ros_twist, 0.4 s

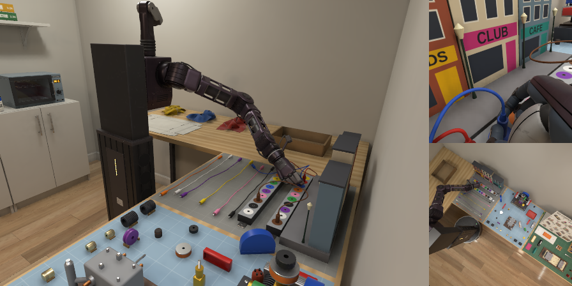R 128 -721 38, 35 -63 -69, -85 -52 5, 1, tips 16 31 90, 16 49 91, 6 38 53, -8 37 47, -18 35 42. Base. Camera -731 -964 490, 75 56 -35, 61 -79 3

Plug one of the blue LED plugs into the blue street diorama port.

twist: {linear: {x: -0.004, y: 0.001, z: 0.012}, angular: {x: 0.24, y: 0.13, z: -0.03}}
gripper: {position: 0.005}
thumb: {thumb_x: 0.001, thumb_y: -0.036, thumb_z: 0.015}
index: {index_x: -0.006, index_y: 0.037, index_z: 0.018}
middle: {middle_x: 0.000, middle_y: 0.000, middle_z: 0.000}
ring: {ring_x: 0.000, ring_y: 0.000, ring_z: 0.000}
little: {little_x: 0.000, little_y: 0.000, little_z: 0.000}
cmd_vel: {linear: {x: 0.000, y: 0.000}, angular: {z: 0.000}}
